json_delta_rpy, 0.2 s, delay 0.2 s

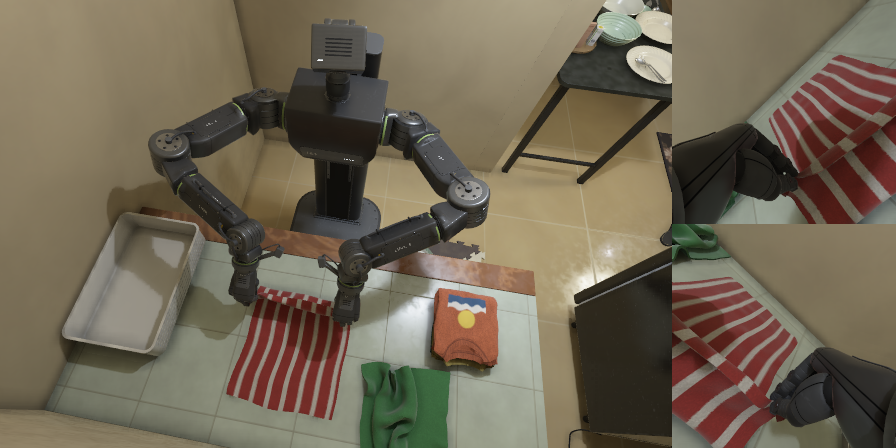R 584 -121 949, -5 0 -100, 100 0 -5, 0, tips 13 33 104, 18 41 105, 5 42 105, -10 38 102, -23 40 92. L 589 112 949, -5 0 -100, -100 0 5, 0, tips 12 -33 105, 18 -42 105, 3 -41 105, -11 -38 102, -23 -40 92. Base. Camera 826 125 1909, -46 -7 -89, -19 98 2

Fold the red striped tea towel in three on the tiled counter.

{"right": {"position": {"x": 8.7, "y": 1.0, "z": -14.4}, "rotation": {"roll": -0.1, "pitch": 1.5, "yaw": 0.0}}, "left": {"position": {"x": 10.5, "y": -0.2, "z": -13.1}, "rotation": {"roll": -0.1, "pitch": 0.9, "yaw": -0.1}}}
